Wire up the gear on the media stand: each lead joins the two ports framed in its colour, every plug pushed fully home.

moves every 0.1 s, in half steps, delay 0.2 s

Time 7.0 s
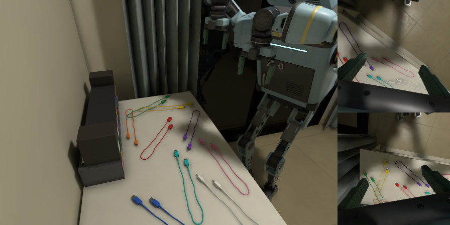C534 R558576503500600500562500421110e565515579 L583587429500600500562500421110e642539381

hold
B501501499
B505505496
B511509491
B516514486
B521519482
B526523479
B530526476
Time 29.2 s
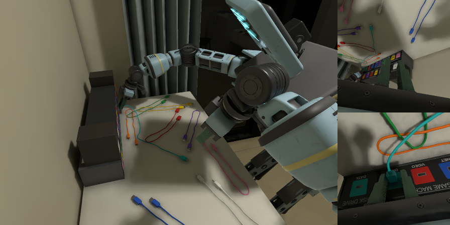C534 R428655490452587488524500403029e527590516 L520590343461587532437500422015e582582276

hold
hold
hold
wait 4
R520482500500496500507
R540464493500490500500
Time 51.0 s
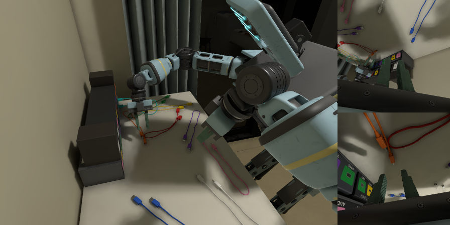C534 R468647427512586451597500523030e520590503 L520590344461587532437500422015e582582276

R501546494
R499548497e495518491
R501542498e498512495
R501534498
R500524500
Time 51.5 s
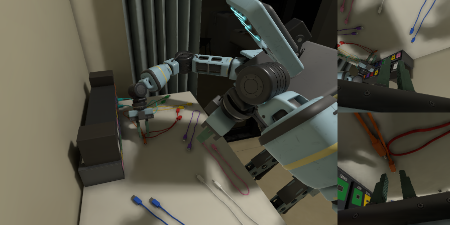C534 R468658424512587452597500523025e519595501 L520590344461587532437500422015e582582276

R500516500
R500508500
hold
hold
R500506500500498500475
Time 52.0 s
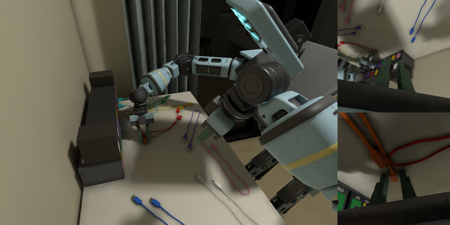C534 R468663424511587451597500523025e519597500 L520590344461587532437500422015e582582276

hold
hold
hold
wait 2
R498490499
R498470506502504501500
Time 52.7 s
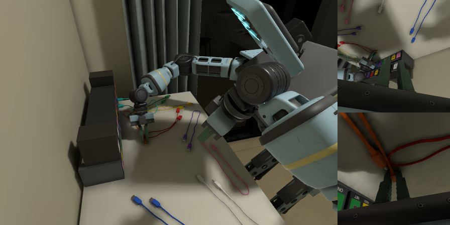C534 R469663424512587451597500524011e519598500 L520590344461587532437500422015e582582276

R490440528500516500500
R485424555500528500500e524460550
R478432577500538500500e533460560
R475450589500542500500e539468562
R473466593500546500500
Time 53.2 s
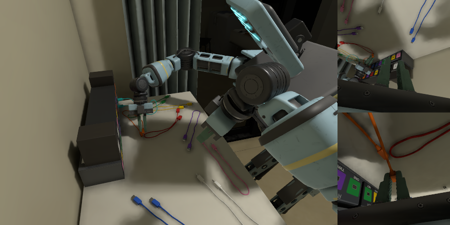C534 R466650432504587451600501509011e521592506 L520590344461587532437500422015e582582276

R473472593500548500500
R473476593500548500500
R474476591500550500500
R474476591500552500500e538486538
R474476591500552500500
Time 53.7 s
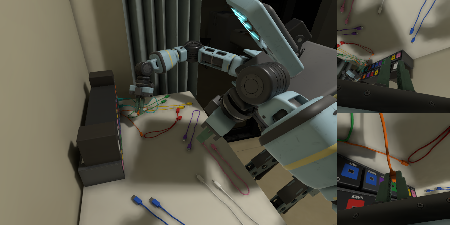C534 R459642457483587453594500466011e532587522 L520590344461587532437500422015e582582276

R474476591502550501500
R473478593502550501500
R474478596500550500500
R476476596500550500500e523494518
R475476598500548500500e519488512
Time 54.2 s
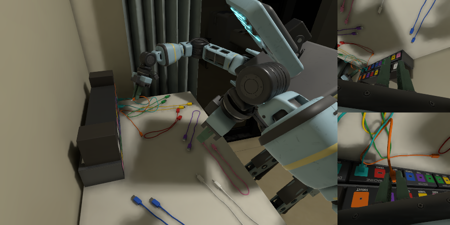C534 R452636482463587466568500426011e542585531 L520590344461587532437500422015e582582276

R470478600502546501500
R459490600502542501500
R449498589502536501500
R453512554500522500500
R464518517500510500500
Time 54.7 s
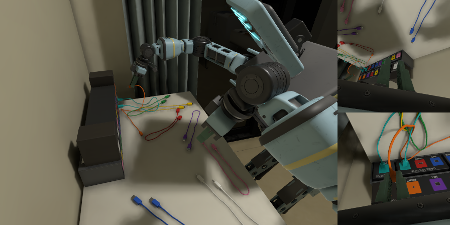C534 R443631508453587484532500405011e545584533 L520590344461587532437500422015e582582276

R480514500
hold
hold
R501500498500500500500
hold
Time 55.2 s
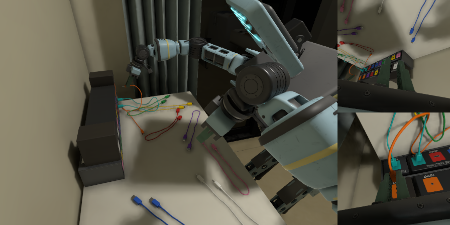C534 R437633513452587488524500403011e539585529 L520590344461587532437500422015e582582276

R500500500
R498500499
R488498497
R475496493499500502500
R466496492
R464498493
R468500493
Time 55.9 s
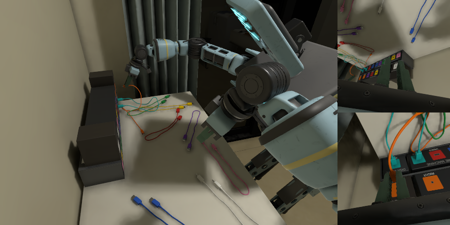C534 R434633512452587488524500403011e537585527 L520590344461587532437500422015e582582276

R475500493e478496471
R482498497
R488498497
R493500497
hold
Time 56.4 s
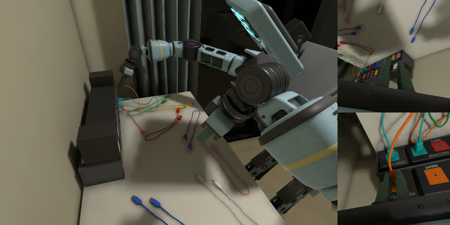C534 R426633511451586488524500403011e530584519 L520590344461587532437500422015e582582276

hold
R488500497
R481500494
R479500493
R477500492
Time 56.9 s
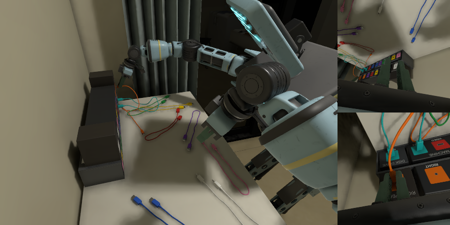C534 R425633511452587488524500403011e529585517 L520589344461587532437500422015e582582276

R475500493
R477500492
hold
hold
hold
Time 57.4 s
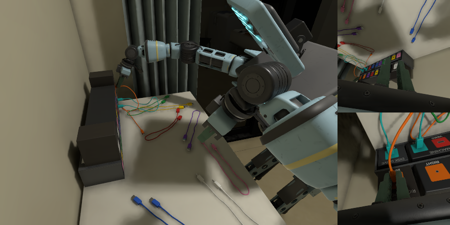C534 R424633510453588488524500403011e526586512 L521589344461586532437500422015e582582276

R486500496
R494500498499500506513
R496500498
hold
hold
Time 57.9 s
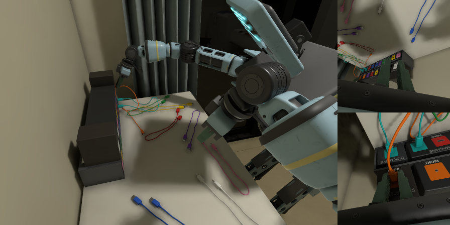C534 R423633509452587488524500403023e526585513 L520590344461587531437500422015e582582276

hold
hold
hold
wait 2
R502500501
hold
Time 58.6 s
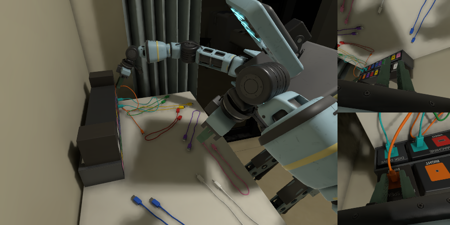C534 R423633510451586488524500403024e527585515 L520590344461587532437500422015e582582276

R502500501
hold
hold
hold
R519484502500504500514
R538468503500508500500
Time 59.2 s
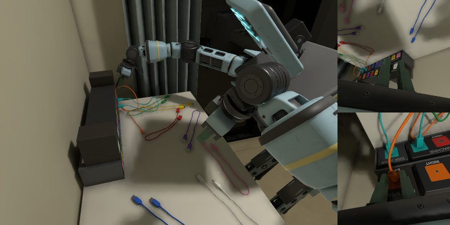C534 R423633510451586488524500403024e527585515 L520590344461587532437500422015e582582276

R558466501500520500500e552468557
R570478493501532498500e558476558
R576488485499540497500e556492552
R579500479499546497500e545512543
R580510476499552497500e532516531
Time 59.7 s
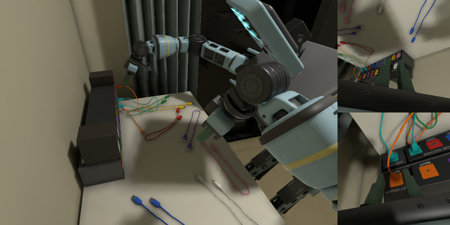C534 R437626509450587497506500400038e538580526 L520589344461587532437500422015e582582276

R578516475499556497500
R575518473499558497500
R573520472500558496500
R573520472498558495500
R573520472497558497500
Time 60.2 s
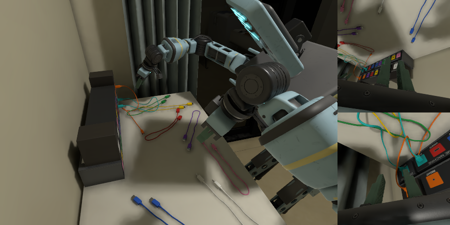C534 R458629503456588520458500409038e546582534 L520590344461587532437500422015e582582276

R572520474497558497500
R573520472497558497500e488488488
R574518471498558499500
R574518469498558499500
R579522469496556498500
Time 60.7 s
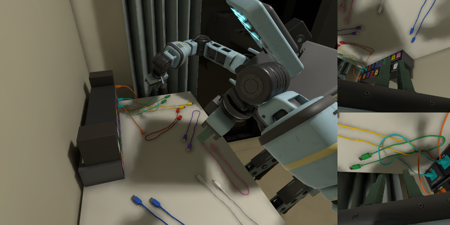C534 R477634496474589537418500443038e544582532 L520590344461587532437500422015e582582276

R582522466496556498500
R586526463496554498500e487494486
R589530460496552498500e490494489
R580534465498544499500e492502494
R556536476498528499500e492508494
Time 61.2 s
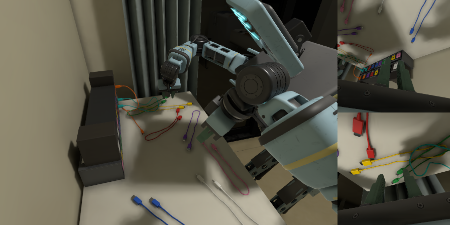C534 R502641485498590543400500495038e540581529 L520590344461587532437500422015e582582276

R530530487498514499500
R511516494
hold
hold
hold
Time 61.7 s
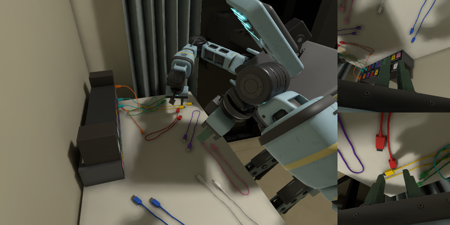C534 R510647482504591542400500509038e539582528 L520590344461587532437500422015e582582276

hold
hold
R498500499
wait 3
R503504514500500500490
R508510527500502500500
R508524532
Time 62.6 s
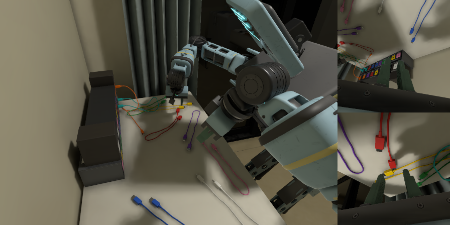C534 R510647482504591542400500509038e538582528 L520590344461587532437500422015e582582276

R507536525500502500500
R504544515
R502546510
R500542504
R501532503
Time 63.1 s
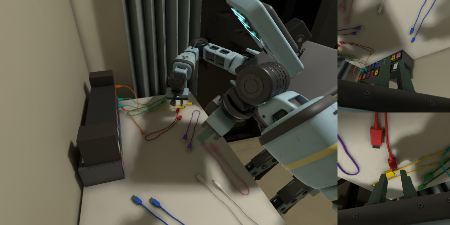C534 R511654488505591542401500511028e542586532 L520590344461587532437500422015e582582276

R500522500
R500514500
hold
hold
hold
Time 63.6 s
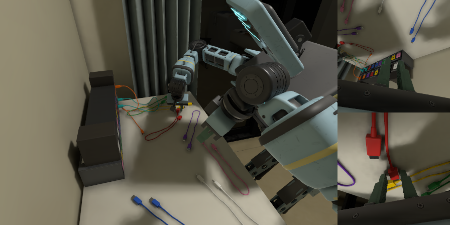C534 R511662489505591542401500511028e541589531 L520590344461587532437500422015e582582276

R500500500499500502481
hold
hold
hold
hold
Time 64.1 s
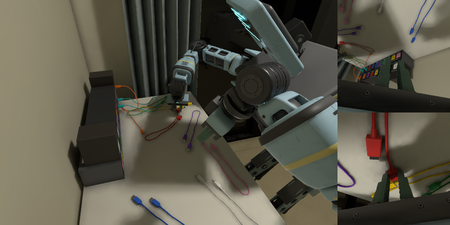C534 R511662489504591542401499511017e542589532 L520590344461587532437500422015e582582276

hold
R498484499e501488498
R492466499501494498500
R470448498501478498500
R447440497500460500500
R433450495500450500500
R427466493502444501500
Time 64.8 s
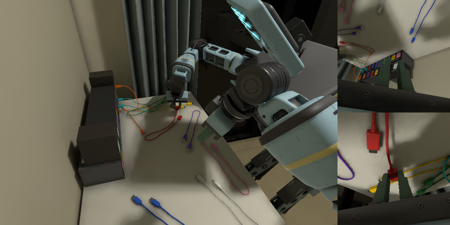C534 R509656488502591542400500503017e542586531 L520590344461587532437500422015e582582276

R427478493502442501500e496484494
R429484493500442500500
R433488495500444500500
R435490494500442500500
R436492492500442500500
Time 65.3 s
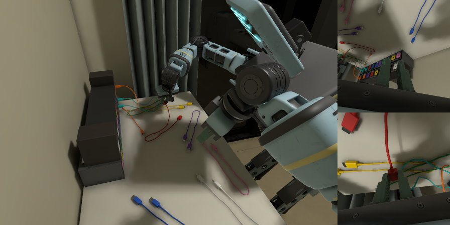C534 R490647487481591538411500454017e541583530 L520590344461587532437500422015e582582276

R437492490500442500500e502496501
R439492491500442500500
R439492491500442500500
R437496490500442500500
R435498489500442500500
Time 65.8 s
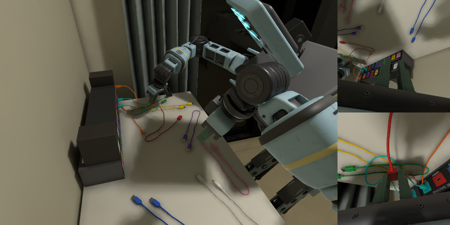C534 R473644484464591522447500415018e541582530 L520590344461587532437500422015e582582276

R434504487500442500500
R432512486500442500500e480498481
R430526485500444500500
R432538486500450500500
R451542488500466500500
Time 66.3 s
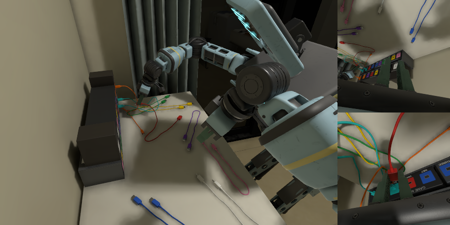C534 R453646481458591499503500400018e536584526 L520590344461587531437500422015e582582276

R471534492501482503500
R489518495
R498506499500498500500
hold
hold
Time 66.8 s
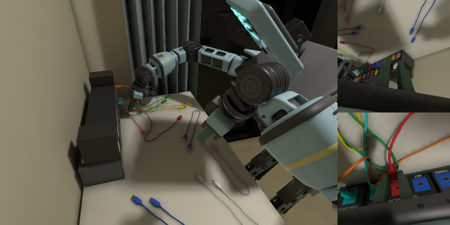C534 R443654479459590490524500403018e532587521 L520590344461587532437500422015e582582276

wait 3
R502500501
hold
hold
R500500500
hold
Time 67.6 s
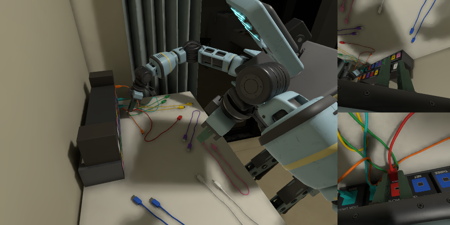C534 R444654479459591489524500403018e532587521 L520590344461587532437500422015e582582276

R493502497
R480502496
R468502493498500499500
R462500492
R465500491
R473500493
R478500495499500502500
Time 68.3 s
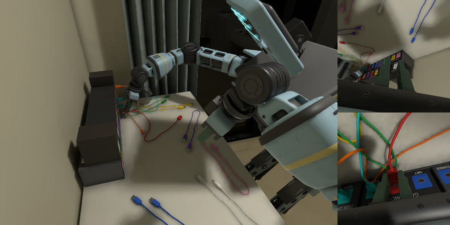C534 R438654477459591489524499403018e528589516 L520590344461587532437500422015e582582276

R483500495
R488502497
hold
hold
R488502497
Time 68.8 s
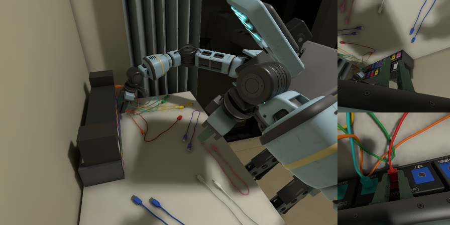C534 R433654476460591488524498403017e525590512 L520589344461587532437500422015e582582276

R485502496
R483502495
R481502494
hold
R483502495
